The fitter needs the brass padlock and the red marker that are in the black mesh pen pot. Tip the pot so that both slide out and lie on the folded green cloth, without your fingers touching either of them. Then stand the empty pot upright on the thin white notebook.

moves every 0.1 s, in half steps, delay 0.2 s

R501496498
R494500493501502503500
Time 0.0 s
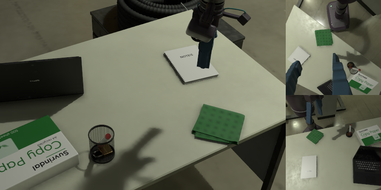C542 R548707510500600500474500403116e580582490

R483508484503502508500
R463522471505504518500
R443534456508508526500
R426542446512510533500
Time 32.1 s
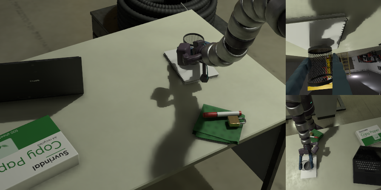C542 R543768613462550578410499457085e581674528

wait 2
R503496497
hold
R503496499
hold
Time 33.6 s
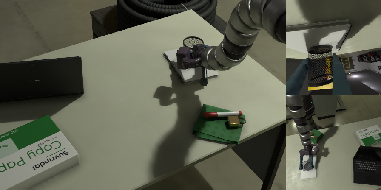C542 R543772614463550578410500457085e579679528

R501498498501500503527
hold
R501498498
R502496496500500500500
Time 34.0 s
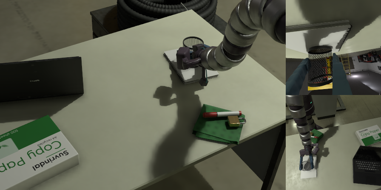C542 R543773614463550578410500457094e579679528

hold
R500494496
R498490488498500499500
R501480472493500497500
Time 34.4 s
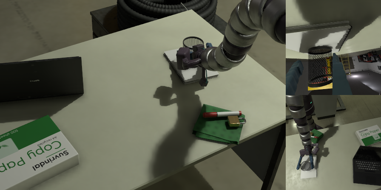C542 R543773613463550578410500457112e579680528

R506472457487500494500
R516462444481500489500
R524458434475500487500
R526456426471498487500e554398511
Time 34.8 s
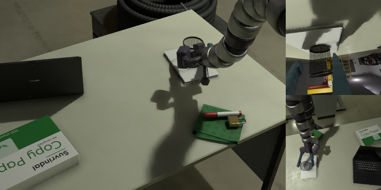C542 R545768605466558574409500458112e582667527

R528454427471498487500e555402515
R529452428471498487500e546404514
R528450427470496489500e532402516
R531456435472496490500
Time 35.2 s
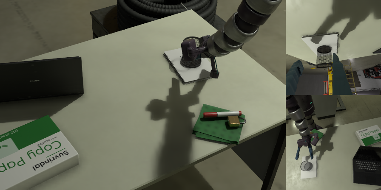C542 R550760591472572563409501458112e591651528

R526470455479498493500
R516480474487498494500
R508492491
hold
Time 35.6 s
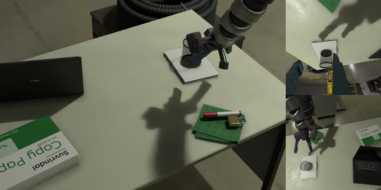C542 R555752579476583551410500457112e595634529

hold
hold
R502496496
hold
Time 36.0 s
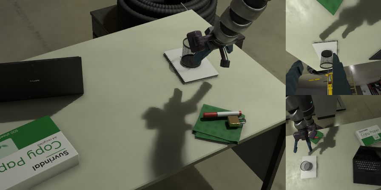C542 R556752579477584549410500457112e595632529

hold
hold
hold
hold
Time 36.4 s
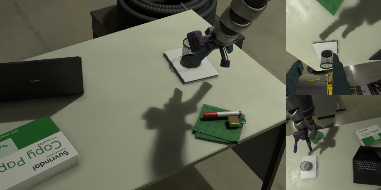C542 R556752579477584549410500457112e595631529

hold
hold
hold
hold
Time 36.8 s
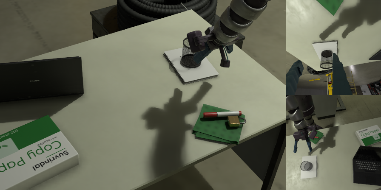C542 R556752579477584549410500457112e595631529

done
